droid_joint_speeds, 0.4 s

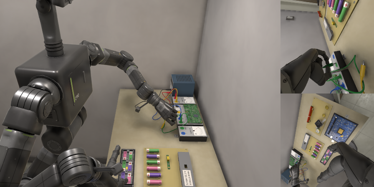R joints -11 49 31 133 91 -95 120, 302 -264 252, 19 94 -29, 23 -33 -92, 96, tips 15 -12 123, 21 106 124, 4 106 125, -13 107 122, -28 104 102. L joints 41 58 -72 118 4 -42 5, 478 213 93, 68 33 -65, -43 90 1, 0, tips 18 -35 107, 23 -55 108, 6 -45 62, -11 -43 56, -22 -42 51. Torso joints 373. Base. Camera 441 -748 835, -13 84 -52, 99 16 1

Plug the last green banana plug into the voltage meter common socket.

[0.00, 0.00, 0.00, 0.00, 0.00, 0.00, 0.00, 0.00, 0.000, 0.000, 0.000, 0.000, 0.000, 0.000, 0.000, 0.000, 0.000, 0.000, 0.000, 0.000, 0.000, 0.000, 0.000, -0.21, -0.48, 0.12, -0.41, -0.92, -0.43, 0.21, 1.00, 0.000, 0.000, 0.000, 0.000, 0.000, 0.000, 0.000, 0.000, 0.000, 0.000, 0.000, 0.000, 0.000, 0.000, 0.000, 0.000, 0.000, 0.000, 0.000]
